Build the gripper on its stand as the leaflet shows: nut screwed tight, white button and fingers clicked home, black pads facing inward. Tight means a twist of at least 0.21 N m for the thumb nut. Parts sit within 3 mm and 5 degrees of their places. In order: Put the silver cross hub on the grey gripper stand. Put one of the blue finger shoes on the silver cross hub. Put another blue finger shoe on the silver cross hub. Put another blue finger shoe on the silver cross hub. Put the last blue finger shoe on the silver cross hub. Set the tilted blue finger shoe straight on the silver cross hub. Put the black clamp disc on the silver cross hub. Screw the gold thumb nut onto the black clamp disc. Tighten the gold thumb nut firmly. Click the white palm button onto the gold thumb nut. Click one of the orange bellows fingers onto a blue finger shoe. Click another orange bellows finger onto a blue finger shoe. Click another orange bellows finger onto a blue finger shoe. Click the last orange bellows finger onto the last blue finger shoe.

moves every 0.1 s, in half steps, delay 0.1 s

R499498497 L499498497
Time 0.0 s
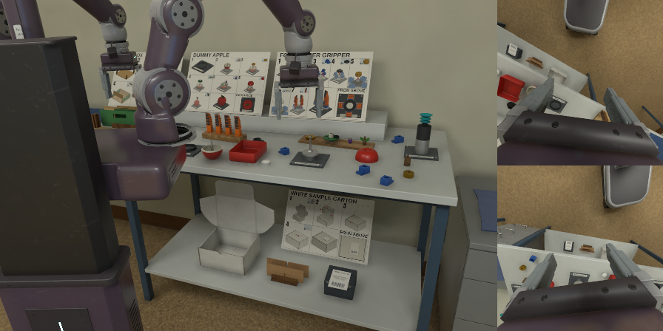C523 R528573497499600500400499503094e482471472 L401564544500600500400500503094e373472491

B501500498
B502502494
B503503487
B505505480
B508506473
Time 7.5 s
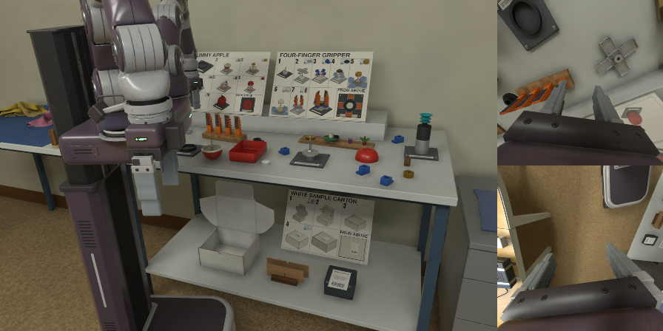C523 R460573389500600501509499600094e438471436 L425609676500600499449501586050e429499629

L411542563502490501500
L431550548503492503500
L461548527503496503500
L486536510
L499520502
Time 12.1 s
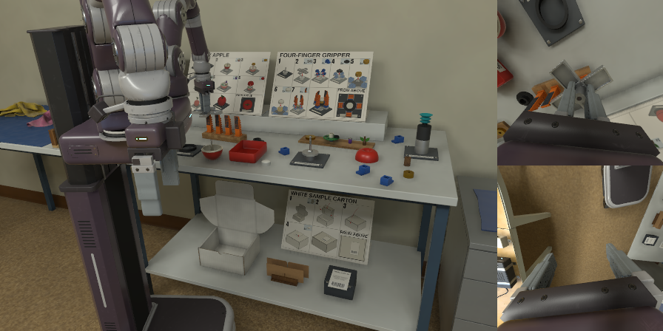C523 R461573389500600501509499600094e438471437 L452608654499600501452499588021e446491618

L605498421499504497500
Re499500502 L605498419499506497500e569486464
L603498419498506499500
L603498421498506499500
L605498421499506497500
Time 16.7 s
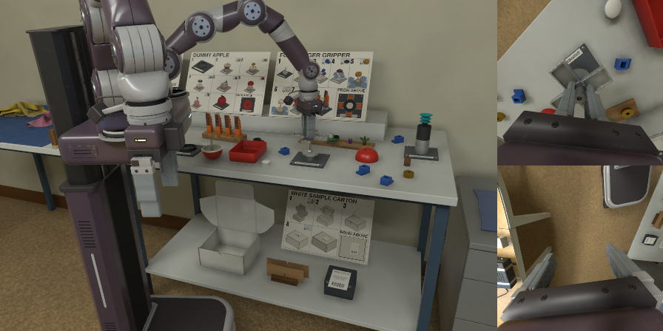C523 R461574389500600501509499600094e438471436 L547614580500600500466500594021e500507574

hold
hold
hold
hold
hold
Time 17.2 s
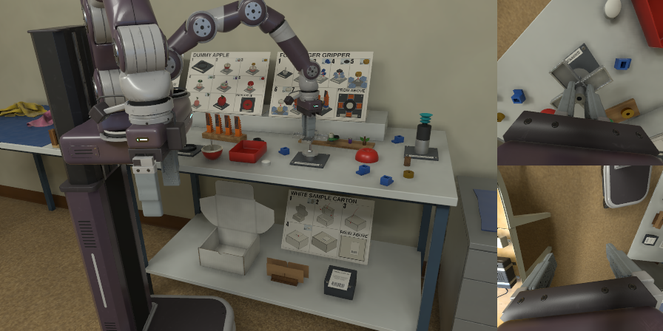C523 R461573389500600501509499600094e438471437 L547614581500600500466500594021e500507574

L496500499
L494500498
L494502500
L495502503
L496502505
L499502504
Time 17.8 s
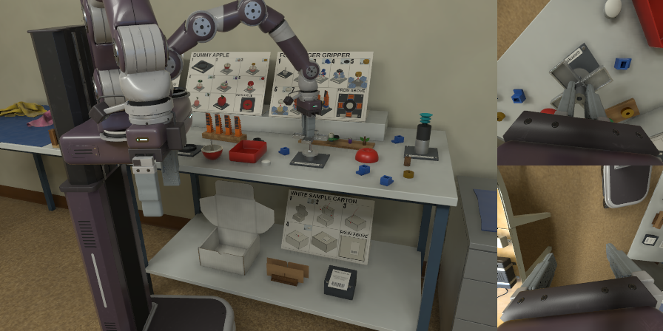C523 R461573389500600501509499600094e438471437 L547615581500600500466500594021e500507574

L501500503
L503498499
L501496496
L499496496
L497496495
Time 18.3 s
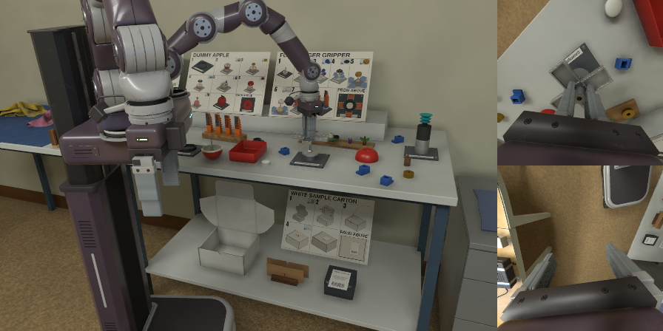C523 R461573389500600501509499600094e438471437 L548615581500600500465500594021e500508574

L495498496498500499500
hold
L496498501
hold
L498500499
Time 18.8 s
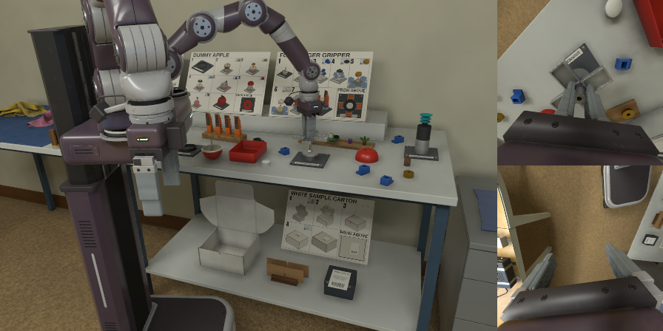C523 R461573389500600501509499600094e438471437 L547615581500600500465500594021e500508574

L498504499
L498508499
L498510499
L498510499
L496508499
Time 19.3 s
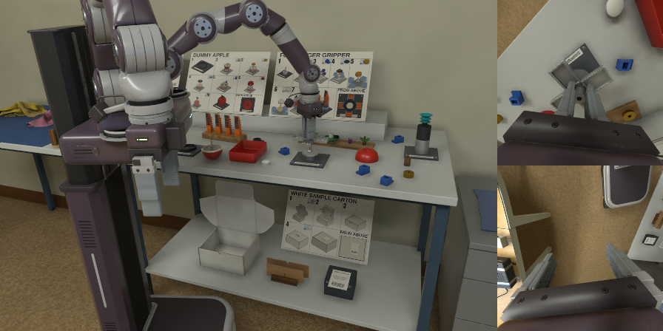C523 R461573389500600501509499600094e438471437 L548617581500600500465500594021e501509574

L496508499
L498508499
L498510499
L498508499
L496508499
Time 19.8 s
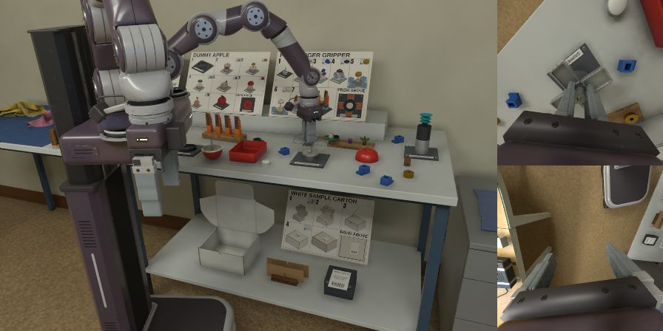C523 R461573389500600501509499600094e438471437 L548621581500600500465500594021e502512574

L496510499
L498510499
L498510499
L496510499
L496516499
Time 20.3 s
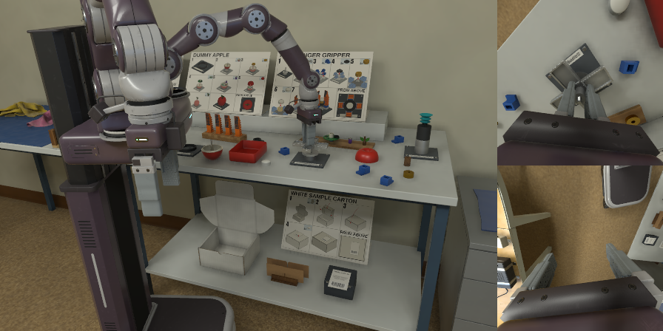C523 R460573389500600501509499600094e438471436 L548622581500600500465500594021e502513574

L496520499
L500498500
L498498499
hold
hold
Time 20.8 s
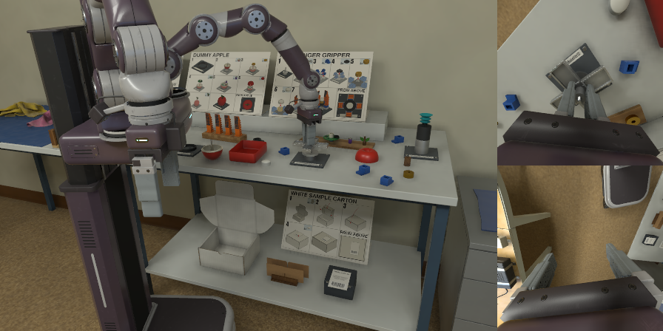C523 R461573389500600501509499600094e438471437 L548622581499600500465500594021e502513574

hold
hold
L496500499
L494502498
hold
L494502500
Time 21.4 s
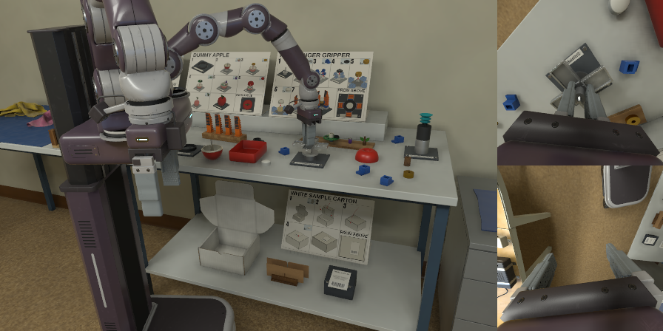C523 R461573389500600501509499600094e438471437 L548622581500600500465500594021e502513574

hold
L496502501
hold
L497504501
L498504499
hold
L497504497
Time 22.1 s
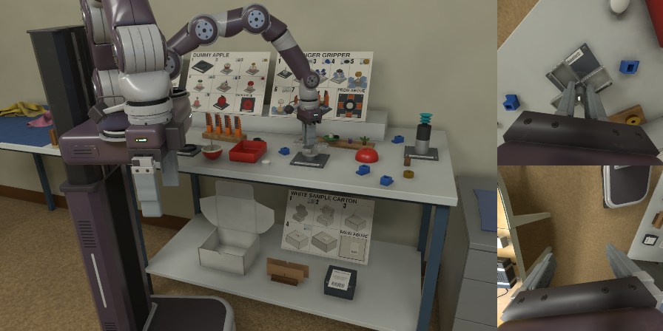C523 R461573389500600501509499600094e438471436 L548622581500600500465500594021e502513574

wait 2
L496504499
hold
L496506501
L496508499
L496514499
L496518499
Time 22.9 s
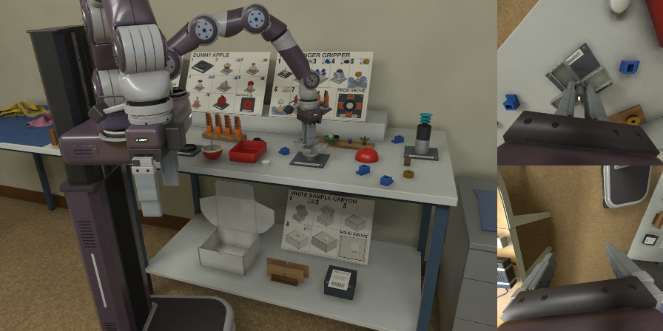C523 R461573389500600501509499600094e438471436 L548622581500600500465500594021e502513574

L499498502500500500500
L497498501
hold
hold
hold
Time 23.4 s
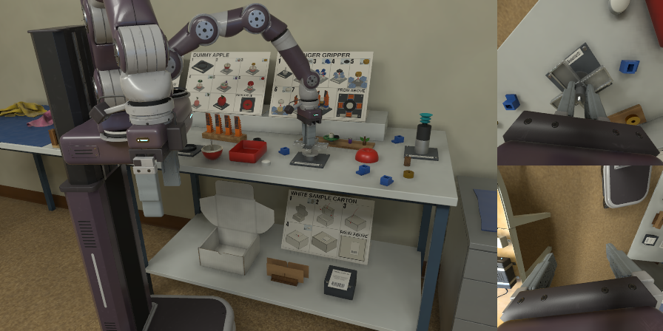C523 R461573389500600501509499600094e438471437 L548622581500600500465500594021e502513574

hold
L496492499499500502500
L496484499
L496472499
L498462499
